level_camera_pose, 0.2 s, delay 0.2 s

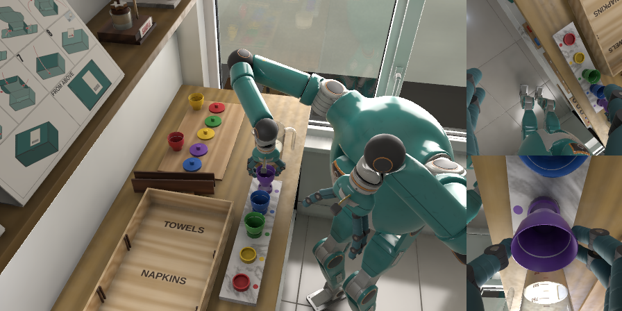R 81 1063 1073, 2 98 20, -99 0 11, 58, tips 0 -39 145, 12 36 146, -12 37 147. L 192 759 596, -28 96 6, -63 -23 74, 126, tips 0 75 145, 12 -74 147, -12 -74 147. Base. Camera 1170, -2 67 74, 100 3 0
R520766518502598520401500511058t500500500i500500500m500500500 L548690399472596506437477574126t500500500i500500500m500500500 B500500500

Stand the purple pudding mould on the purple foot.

R520770519503598521401501511043t500511498i500491499m500490499
